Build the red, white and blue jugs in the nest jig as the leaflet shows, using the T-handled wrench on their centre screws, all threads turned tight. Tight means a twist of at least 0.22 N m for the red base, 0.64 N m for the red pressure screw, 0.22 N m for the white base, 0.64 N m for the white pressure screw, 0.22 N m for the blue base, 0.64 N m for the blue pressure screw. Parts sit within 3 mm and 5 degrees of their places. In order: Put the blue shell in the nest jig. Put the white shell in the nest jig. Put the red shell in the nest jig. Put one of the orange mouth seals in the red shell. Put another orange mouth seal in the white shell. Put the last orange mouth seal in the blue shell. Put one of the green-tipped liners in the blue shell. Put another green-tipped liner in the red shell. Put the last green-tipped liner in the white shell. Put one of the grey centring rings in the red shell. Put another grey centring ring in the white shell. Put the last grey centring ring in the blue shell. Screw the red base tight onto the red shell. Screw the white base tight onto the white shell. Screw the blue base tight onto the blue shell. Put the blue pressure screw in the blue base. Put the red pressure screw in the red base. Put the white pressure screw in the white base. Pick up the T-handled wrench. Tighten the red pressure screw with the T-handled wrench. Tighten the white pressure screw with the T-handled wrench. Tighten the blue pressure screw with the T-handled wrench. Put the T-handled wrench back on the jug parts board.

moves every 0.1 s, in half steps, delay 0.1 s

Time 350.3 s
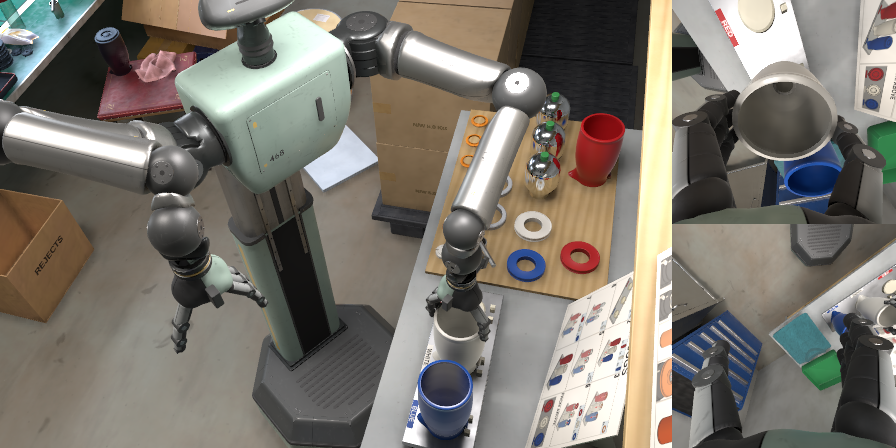C550 R426735398500600500578500562126t500425645i523574647m500574647r477574647e359654434 L532826445500600500573500431105t500563645i523444647m500440647r477444647e564720502

L499510504
L499508502
L499508502
L501508503
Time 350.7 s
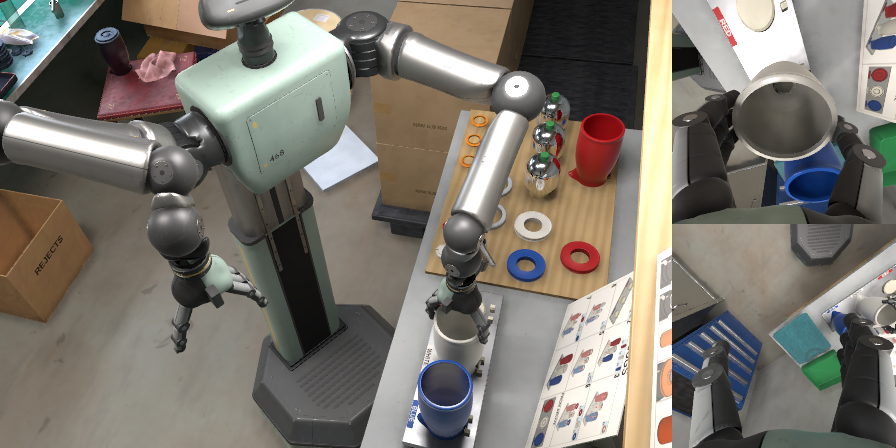C550 R426735398500600500578500562126t500425645i523574647m500574647r477574647e359654434 L532829445500600500573500431105t500563645i523444647m500440647r477444647e563722502

L501508503
L501508504
L499508504
L499510504
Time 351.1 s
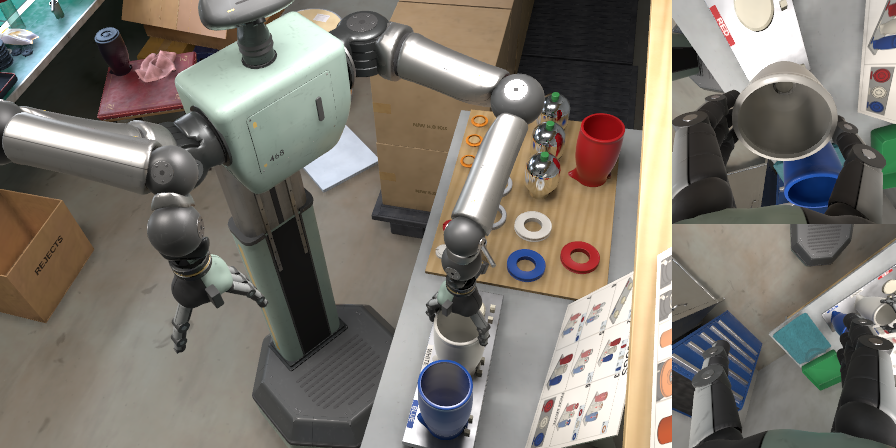C550 R426735398500600500578500562126t500425645i523574647m500574647r477574647e359654434 L532830445500600500573500431106t500563645i523444647m500440647r477444647e563723502

L499498502
hold
hold
L499498504
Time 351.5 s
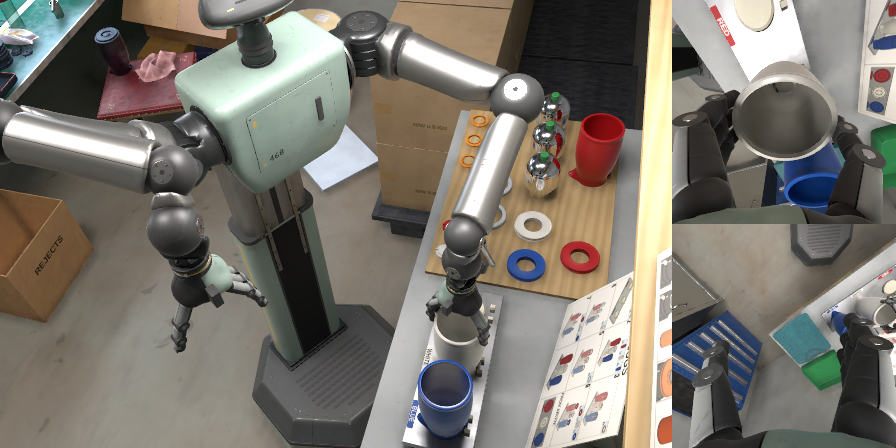C550 R426735398500600500578500562126t500425645i523574647m500574647r477574647e360654433 L532830445500600500573500431105t500563645i523444647m500440647r477444647e563723502

hold
hold
Lt500481502i500508501m500514502r500509501
L497500501t500497500i500501500m500502500r500502500
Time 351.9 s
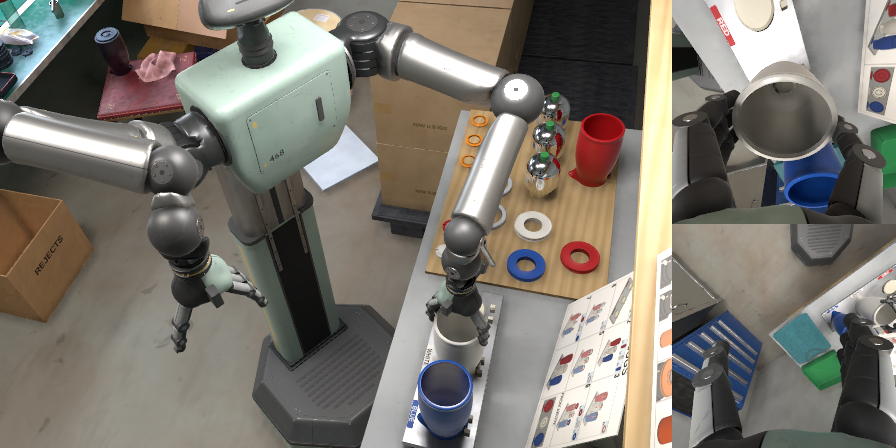C550 R426735398500600500578500562126t500425645i523574647m500574647r477574647e359654434 L532830445500600500573500431106t500563645i523444647m500440647r477443647e563723502

L499500502t500501500i500499500m500499500r500499500
L501496504
L501484504t500500501i500499500m500499500r500499500
L501470503t500500501i500499500r500499500
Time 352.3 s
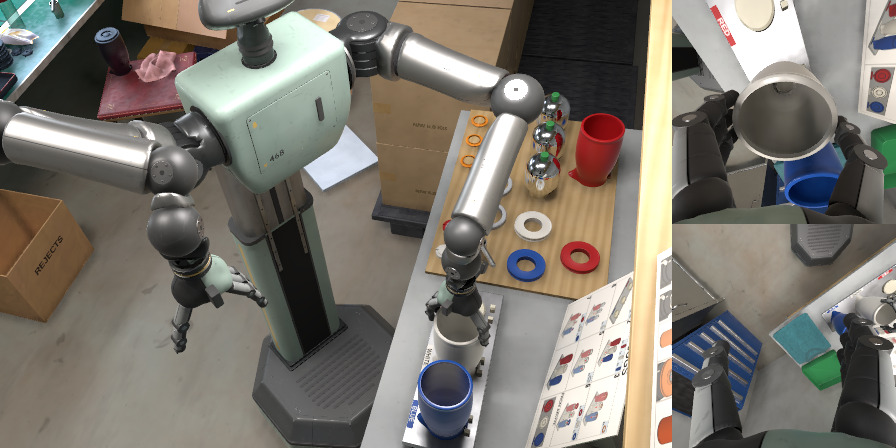C550 R426735398500600500578500562126t500425645i523574647m500574647r477574647e359654434 L532829445500600500573500431110t500566645i523443647m500438646r477442647e563722502

L502466507t500503500i500496500m500496500r500496500
L508468515500498500500t500506500i500491500m500493500r500491500
L524470537500496500500t500508500i500488500m500491501r500489500
L541472561500494500500i500490500m500493501r500491500
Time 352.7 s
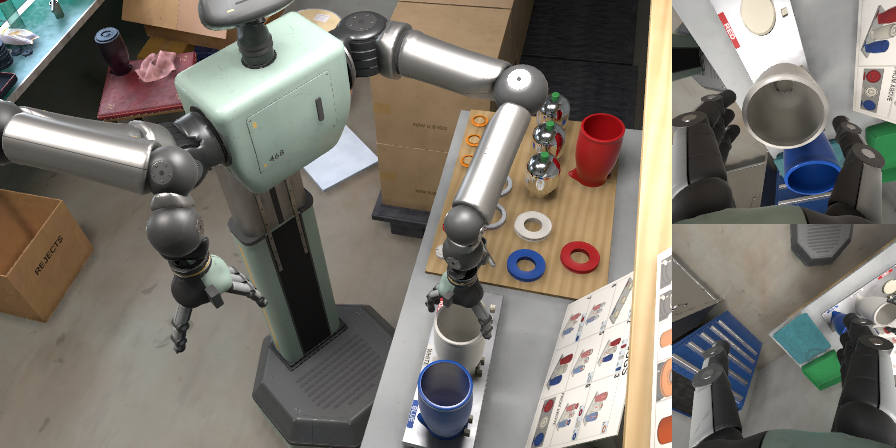C550 R426735398500600500578500562126t500425645i523574647m500574647r477574647e359654434 L535822448500600500574500432123t500571645i523434647m500431647r477433647e566718506

L557474585499492502500t500503500i500494499m500497500r500495500
L568474602499488502500e542478606
L573474607500484500500
L570478608500484500500
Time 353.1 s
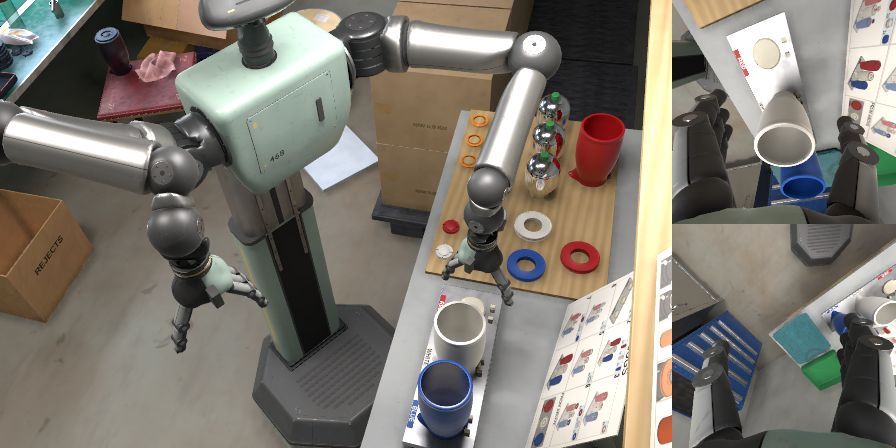C550 R427735398500600500578500562126t500425645i523574647m500574647r477574647e359654434 L549817468500600499579500439126t500574645i523428647m500428647r477428647e576713529

L569482606502482501500
L572484605502480501500
L572490605500478500500e499500621
L572498603501478498500t500499500e491502613
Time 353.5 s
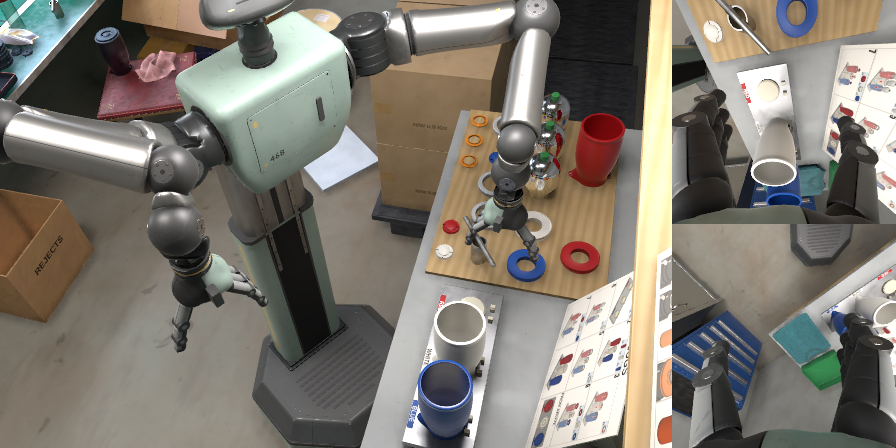C550 R427735398500600500578500562126t500425645i523574647m500574647r477574647e359654434 L565814491500600499587500451126t500574645i523428646m500428647r477428647e578713557

L573512601503478499500e486512603
L575526600502476501500e481518593
L578532596500476500500e478518583
L577530596501476498500e475514572
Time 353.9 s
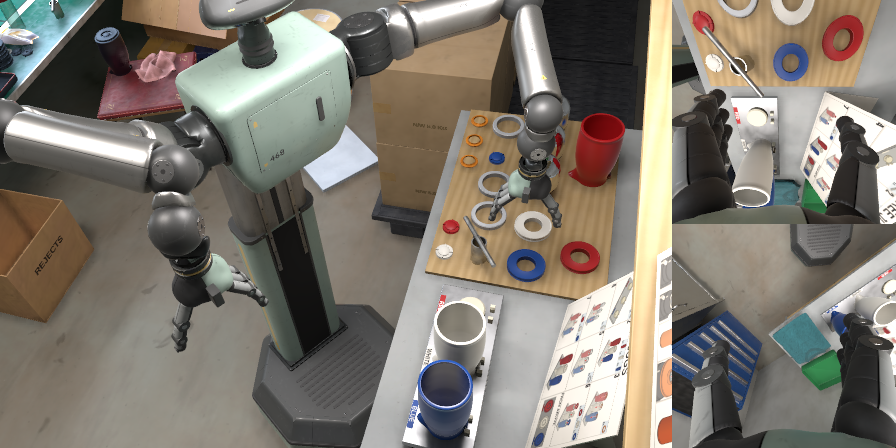C550 R427735398500600500578500562126t500425645i523574647m500574647r477574647e360654433 L582819513499600500595501467126t500573645i523428646m500428647r477428647e574716579

L577522596501476498500
L578512598501474498500
L579504601501474498500
L577500602500476500500
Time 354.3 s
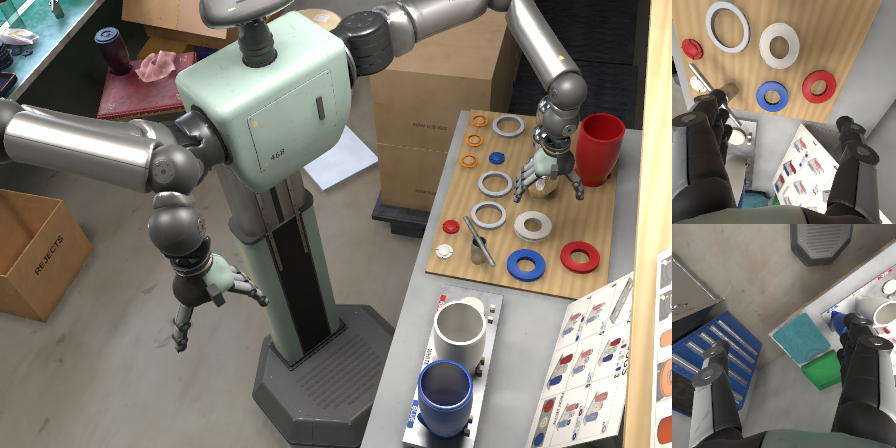C550 R427735398500600500578500562126t500425645i523574647m500574647r477574647e360654433 L599822534500600500599500486126t500573645i523428646m500428647r477428647e568719593

L575496601500478500500
L575496600501478498500
L577494600501478498500
L577494600501480498500
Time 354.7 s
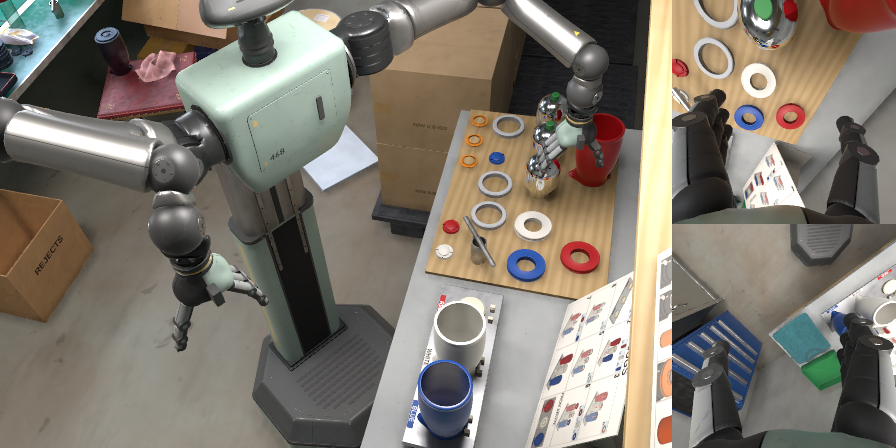C550 R427735399500600500578500562126t500425645i523574647m500574647r477574647e360654433 L616822556499600499600501502126t500573645i523428646m500428647r477428647e565720599

L577494602503482499500
L575492600503484499500
L568492589501486498500
L562492581501488498500
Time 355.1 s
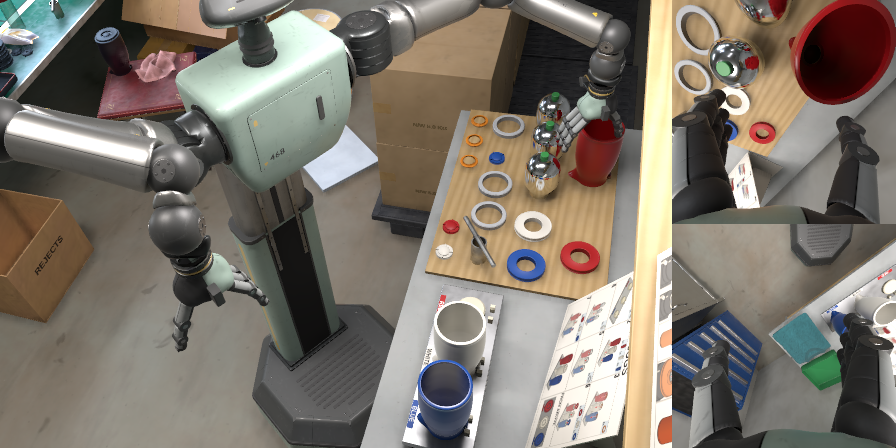C550 R427735399500600500578500562126t500425645i523574647m500574647r477574647e360654433 L633821577499600500599501515126t500573645i523428646m500428647r477428647e567720595

L550494568501492498500
L537498554501494498500
L524500537
L512500521503498499500
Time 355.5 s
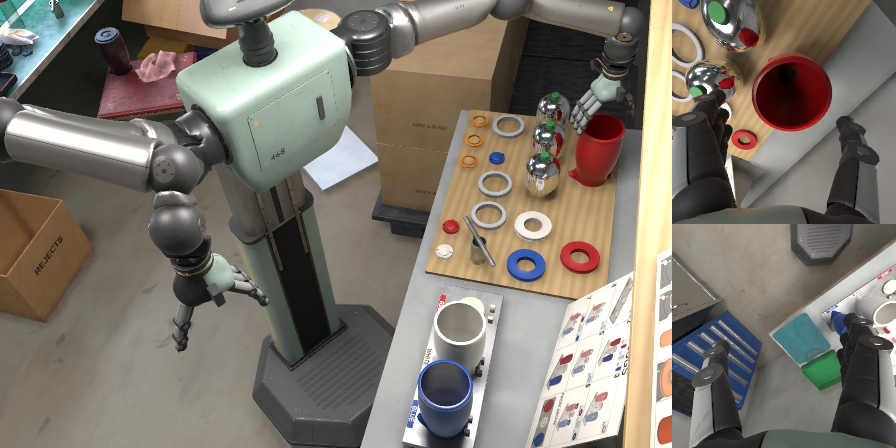C550 R427735398500600500578500562126t500425645i523574647m500574647r477574647e360654433 L642821589500600499598500519126t500573645i523428646m500428647r477428647e572723585

L503500509
hold
L497496501
hold
